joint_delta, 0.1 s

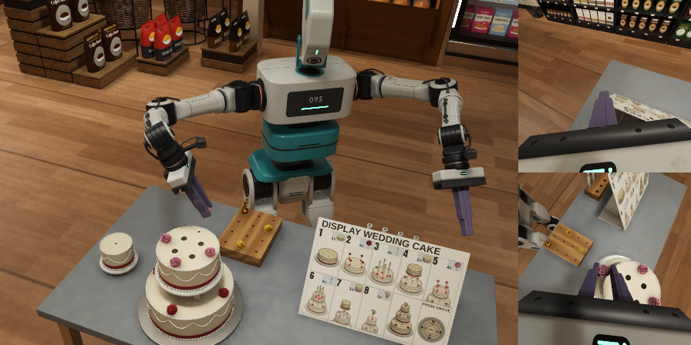R joints 103 69 -84 67 113 -101 -70, 488 -446 1110, 11 41 -90, 96 -27 0, 27. L joints 109 28 -106 63 84 -53 39, 761 204 1132, 70 -6 -71, -6 -100 3, 0. Torso joints 393. Base. Camera 1504 -615 1979, -77 24 -59, 27 96 4

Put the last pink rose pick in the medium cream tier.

R503467503420473501498494 L500500500501500500500500 B500500500
